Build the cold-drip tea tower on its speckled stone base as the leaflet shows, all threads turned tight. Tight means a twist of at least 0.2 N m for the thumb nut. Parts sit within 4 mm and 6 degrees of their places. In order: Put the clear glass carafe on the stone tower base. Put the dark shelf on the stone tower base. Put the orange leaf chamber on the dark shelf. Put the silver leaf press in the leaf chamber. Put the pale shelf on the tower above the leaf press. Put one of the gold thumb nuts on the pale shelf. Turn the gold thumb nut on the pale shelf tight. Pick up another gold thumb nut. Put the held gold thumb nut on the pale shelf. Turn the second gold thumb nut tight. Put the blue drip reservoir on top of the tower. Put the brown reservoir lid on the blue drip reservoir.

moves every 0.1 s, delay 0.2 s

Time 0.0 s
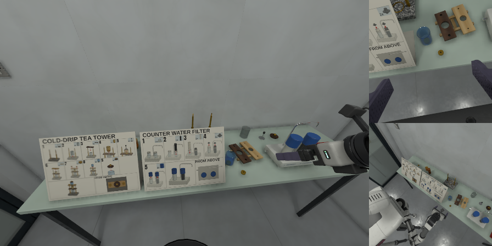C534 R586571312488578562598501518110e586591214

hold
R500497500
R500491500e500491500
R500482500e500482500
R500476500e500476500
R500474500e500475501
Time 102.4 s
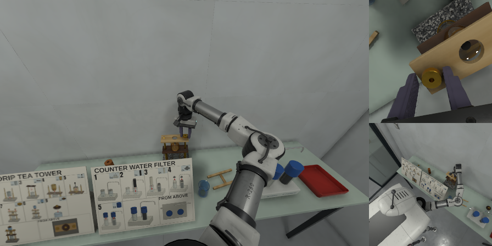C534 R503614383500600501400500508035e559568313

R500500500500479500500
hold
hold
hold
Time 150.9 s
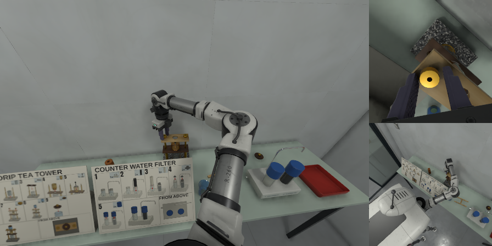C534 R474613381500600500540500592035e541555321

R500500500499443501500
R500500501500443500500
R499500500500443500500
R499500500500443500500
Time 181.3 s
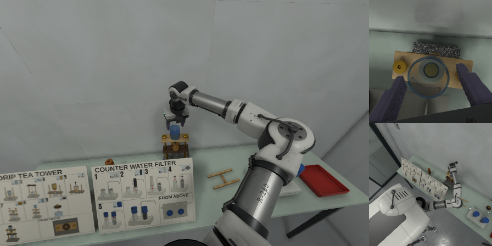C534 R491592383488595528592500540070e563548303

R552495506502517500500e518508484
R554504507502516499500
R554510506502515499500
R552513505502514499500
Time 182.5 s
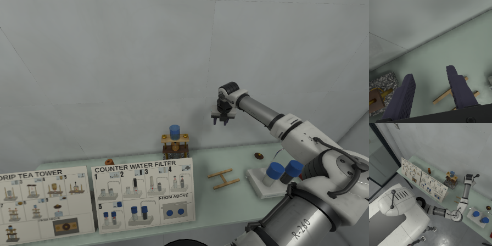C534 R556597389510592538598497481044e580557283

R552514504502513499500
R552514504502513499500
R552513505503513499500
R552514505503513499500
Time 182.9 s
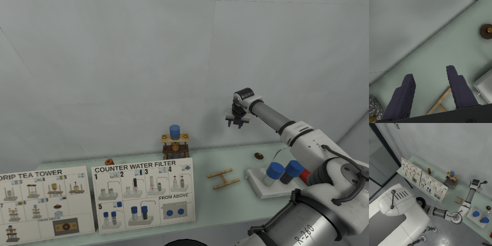C534 R579603391519591537592497461044e582560281

R552514504502513499500
R552514504502513499500
R551515504502514499500
R549518504503515499500
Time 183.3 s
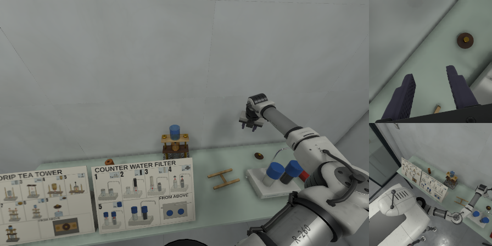C534 R601609393527589536583498444044e582565283

R546524504503515499500
R543531504503515499500
R537537504502511499500
R529542503501506499500
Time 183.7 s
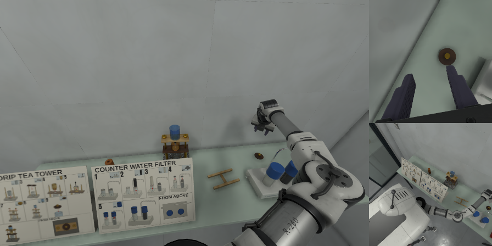C534 R622618394534588532569499428044e580571289

R520547502
R514550502
R507549502
R502544501
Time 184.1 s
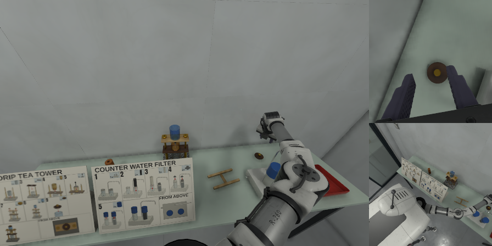C534 R634637395537588530563500422044e576582295

R500533501
R500522500
R499511501
hold
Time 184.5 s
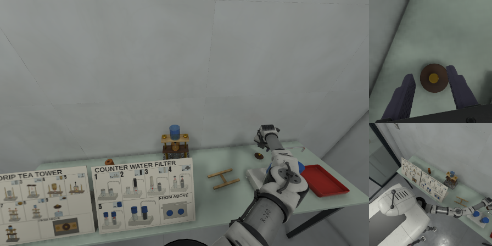C534 R636654396538588530563500422044e574590298

hold
hold
R500508500
R500516500
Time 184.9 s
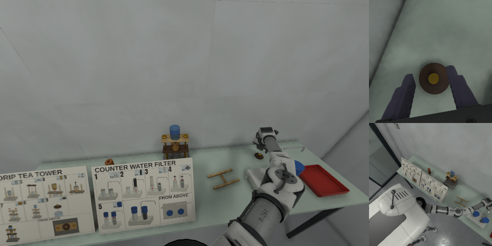C534 R635655396538587530563500422044e574591298

R500521500
R500520500
R500517499
R500512500
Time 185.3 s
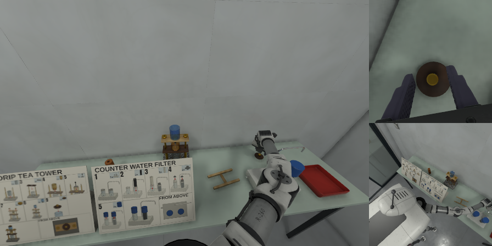C534 R635663396538588530563500422044e572595299

R500507500
hold
hold
R500499500500500500460
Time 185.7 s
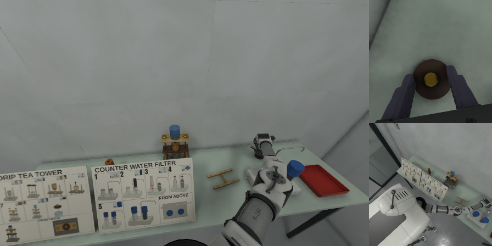C534 R635667396538587530563500422044e571597300

R500500500500500500460
R500500500500500500460
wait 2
R500500500500500500471
hold
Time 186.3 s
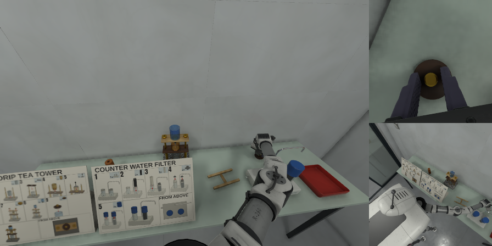C534 R635667396538587530563500422017e571597300

hold
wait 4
R496487500
R489474501
R477465503500498500500
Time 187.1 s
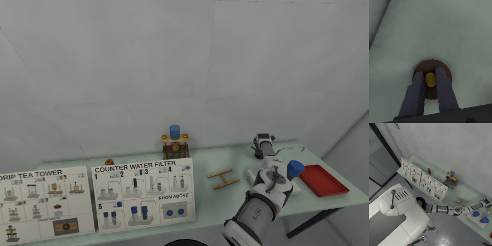C534 R635665396538587530563500422016e572596299

R465464504500496500500
R457466505500493500500
R454470506500492501500
R452472507500492501500
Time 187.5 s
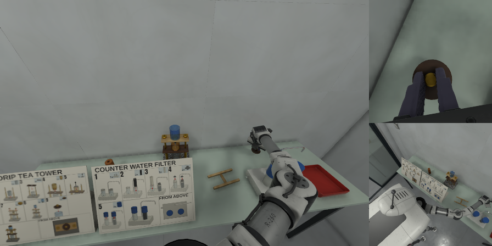C534 R621650397537587533567500426016e579586291

R450473507499492501500
R450473507499492500500
R450474507500492500500e499486502
R450474507500492501500e498489502
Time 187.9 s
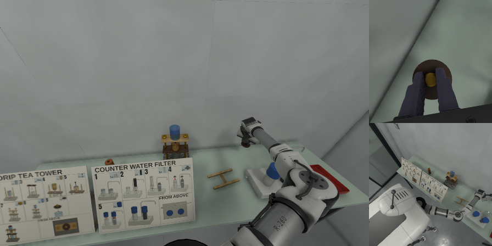C534 R601638400533587536575500434016e580578289

R450474506500493501500
R450474505500493500500
R450473503500492500500
R450473501500492500500
